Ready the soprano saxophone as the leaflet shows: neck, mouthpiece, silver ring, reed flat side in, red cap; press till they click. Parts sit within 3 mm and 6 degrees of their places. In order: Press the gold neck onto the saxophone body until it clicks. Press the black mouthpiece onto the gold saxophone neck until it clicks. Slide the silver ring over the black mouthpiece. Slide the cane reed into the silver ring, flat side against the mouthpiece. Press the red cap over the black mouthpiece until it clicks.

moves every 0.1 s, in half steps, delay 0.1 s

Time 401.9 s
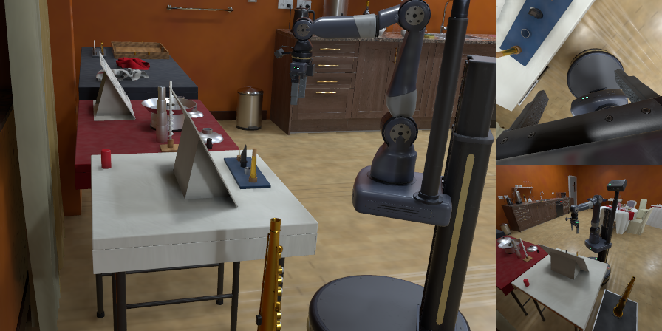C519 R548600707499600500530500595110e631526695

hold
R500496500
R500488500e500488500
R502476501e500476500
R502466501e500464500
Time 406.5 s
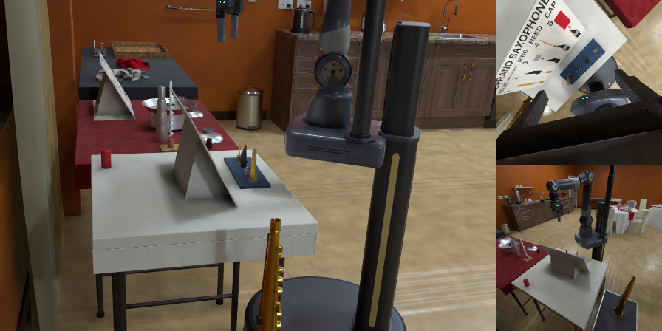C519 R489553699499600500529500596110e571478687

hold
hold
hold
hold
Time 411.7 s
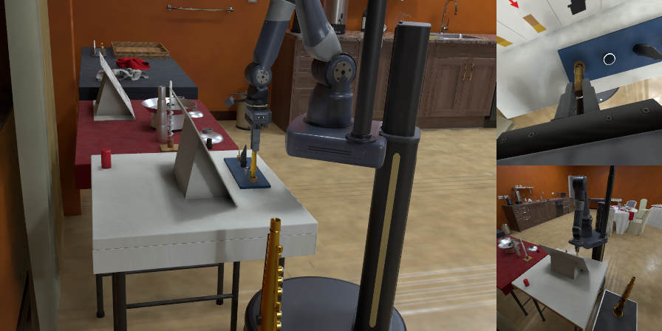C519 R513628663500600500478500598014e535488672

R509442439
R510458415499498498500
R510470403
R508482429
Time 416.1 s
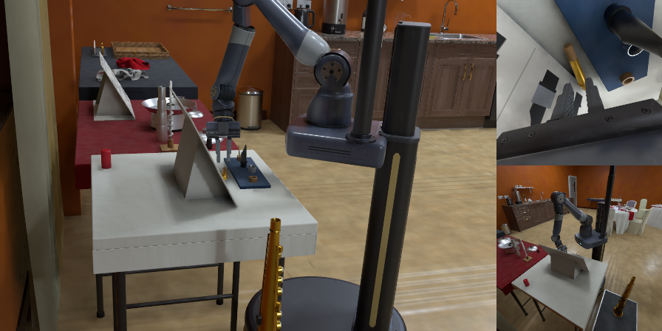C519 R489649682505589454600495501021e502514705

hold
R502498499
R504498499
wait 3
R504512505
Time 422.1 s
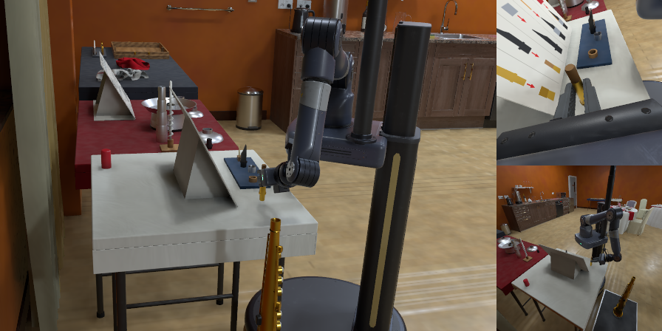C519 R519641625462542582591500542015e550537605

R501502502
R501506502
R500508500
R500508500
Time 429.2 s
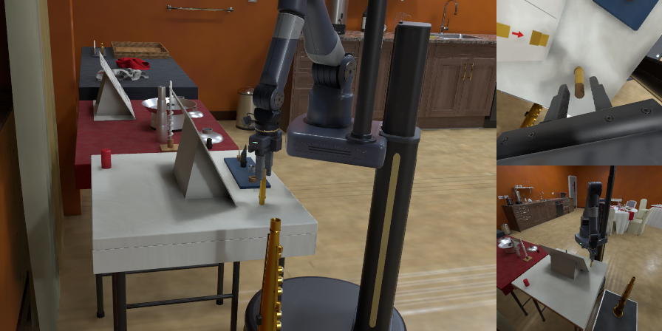C519 R519640624500600501553500585031e535500642

hold
hold
hold
hold
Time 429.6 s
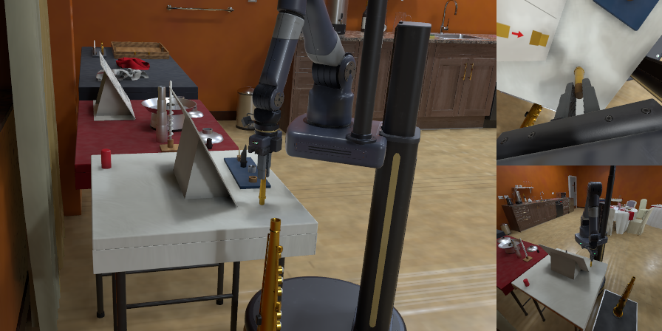C519 R519640624500600500553500585013e535500642

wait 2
R502474501
R501448498
R502430480500490500500
R504424459499478498500
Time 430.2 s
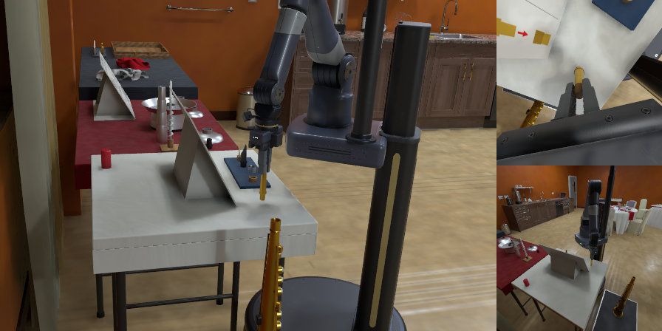C519 R520632623500600501552500585013e541494648

R507434433499472498500
R507448412500472500500
R509458399500472500500
R510462397499474498500
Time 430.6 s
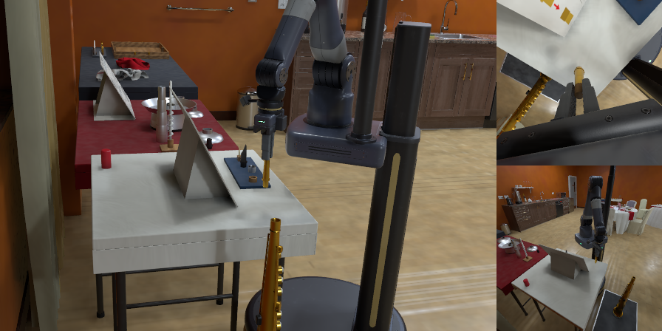C519 R521619607500600501534499594013e548491647

R510464397498474499500
R508466397498472501500
R508464395498472501500
R508464397499474498500
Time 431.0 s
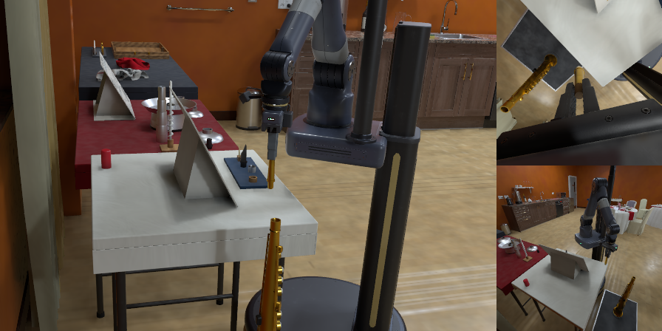C519 R523611584500600501514499599013e550496638

R510464397499474498500
R509466399498472501500
R509468405498472501500
R507470414498472499500
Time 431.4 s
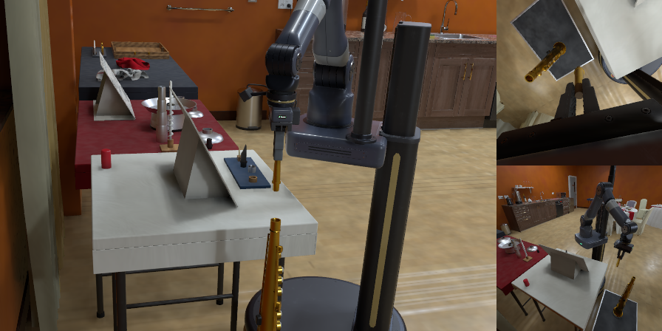C519 R525603561500600501493499600013e551503628

R505476436498474499500
R503482455500476500500
R503490476500484500500
hold
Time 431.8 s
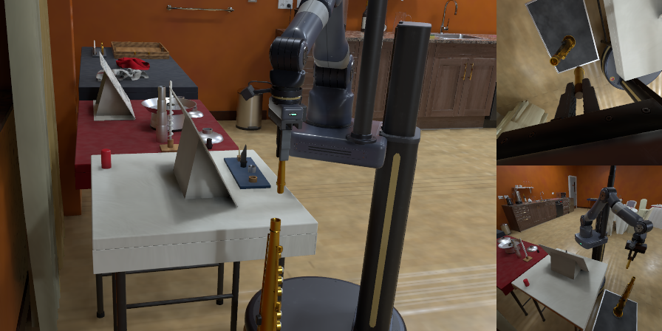C519 R526599548501600501473499596013e551509622

hold
hold
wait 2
R499498502
hold
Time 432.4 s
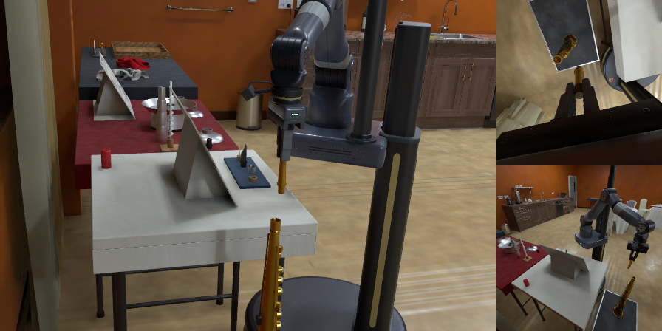C519 R526599548501600501473499596013e551509622

R499498502
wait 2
R497504489
R494510473
R494516458498500501500
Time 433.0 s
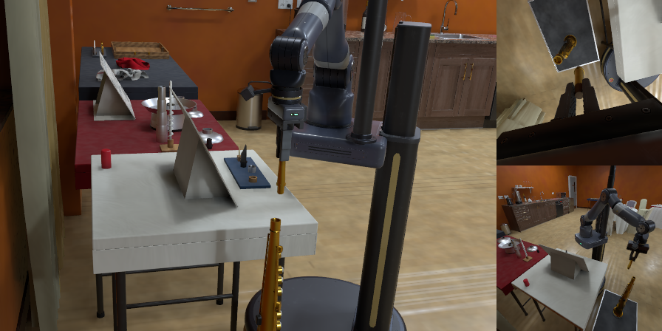C519 R525600546501600501473499596013e550512620

R492520452
R490522455
R493522462
R496518478
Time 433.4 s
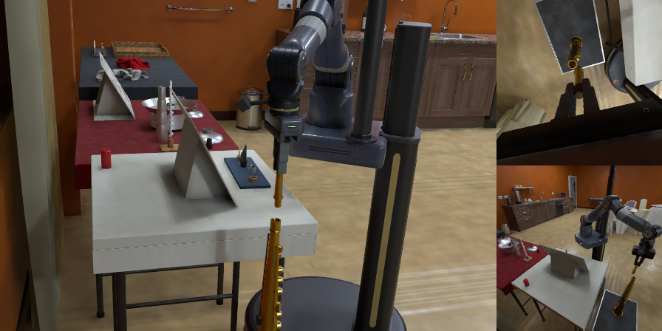C519 R524604536501600500473500596013e549523612

R498514492
hold
hold
hold
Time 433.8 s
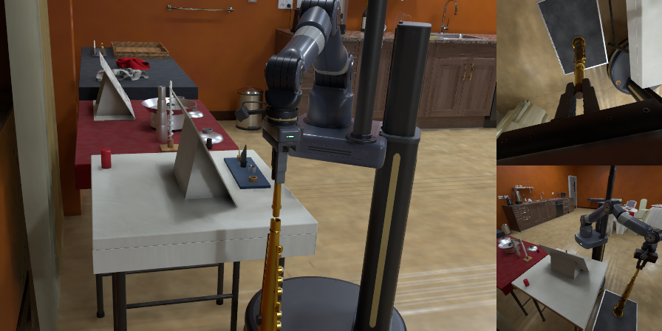C519 R523607533501600500473500596013e548525611

R501504504498502501500
R504512505
R504516505
R501518502
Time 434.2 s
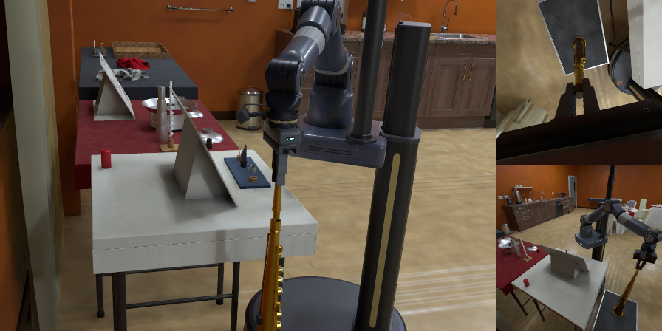C519 R524610534500600499474501597013e548525611

R501522502
R501522502
R501516502
R501510502
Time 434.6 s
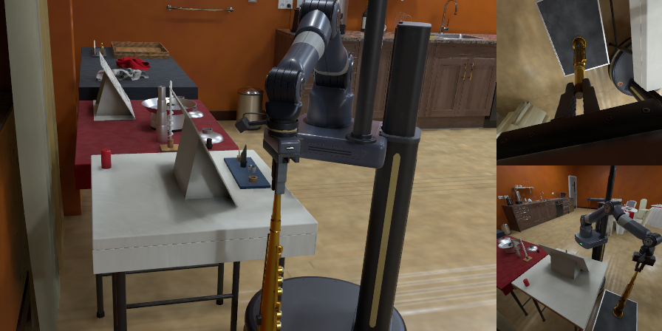C519 R524614534500600499474501597013e548527610

R501510502
R501516502
R501522502
R501528502
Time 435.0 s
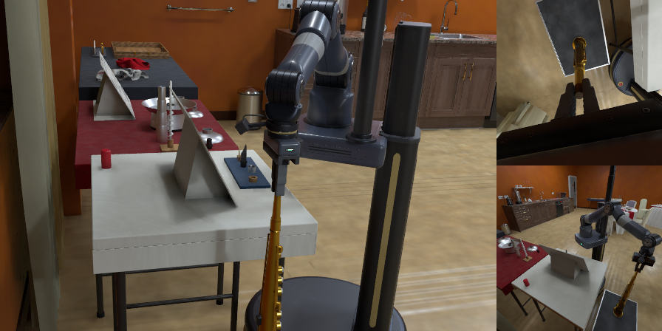C519 R524614534500600499474501597013e548527610

R501534502
R501540504
R501538504500500500500
hold
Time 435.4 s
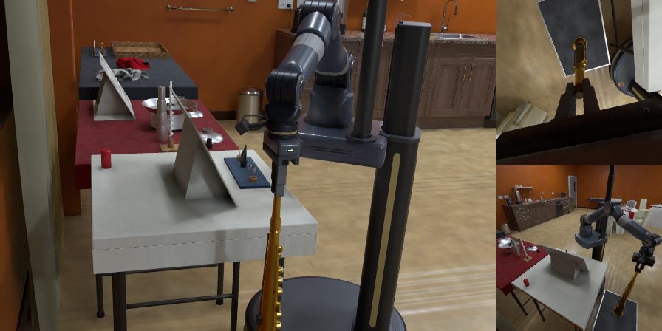C519 R524615534500600499474501597013e548527610

R501538504
hold
R501536504
R501524504
R501510504
R501504504
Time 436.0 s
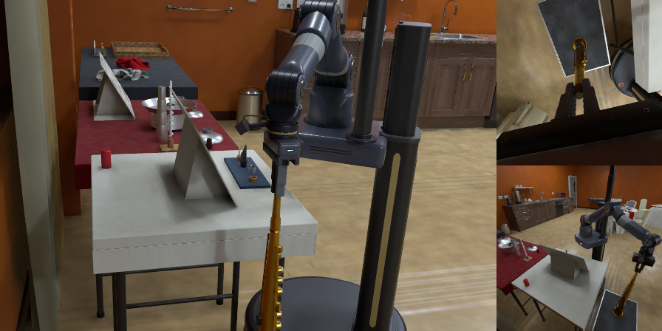C519 R523615534500600499474501597013e548527610

R501500504500500500522
R501498504
hold
hold
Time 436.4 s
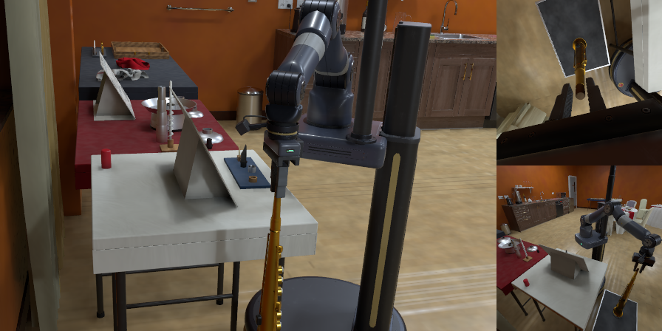C519 R524615534499600499474501597035e548527610

hold
hold
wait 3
R501476502
R500452506
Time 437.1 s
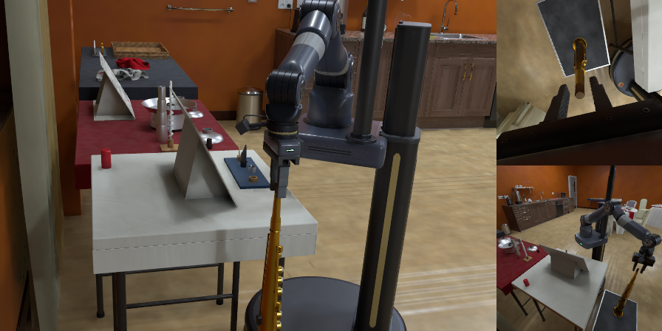C519 R524613534500600499474501597035e549526610

R499436523
R496438547502500499509
R492460576
R488490598
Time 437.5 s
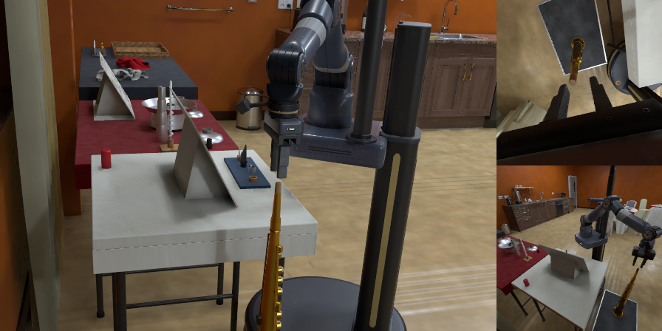C519 R523601543500600499474500597044e549513619

R489506608
R489512608500502500500
R488516606
R488518606
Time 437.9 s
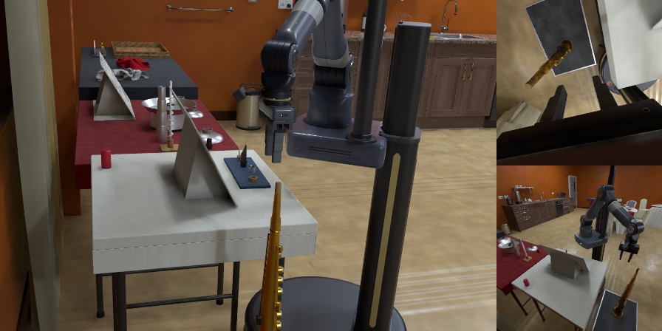C519 R520603563500600499475501597044e549500632

R490518605
R488518606
R488518604
R490520603
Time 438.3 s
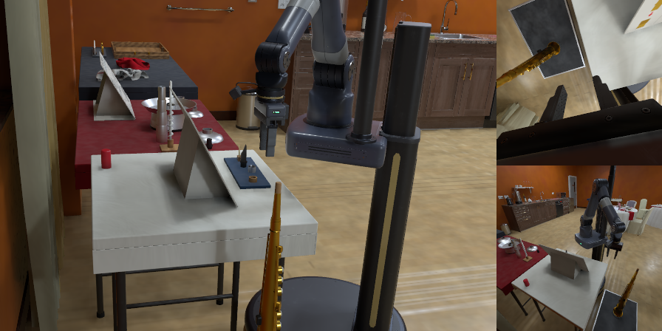C519 R518608586500600499475501597044e549493644

R490520605
R490518603502502499500
R490518603
R490518603
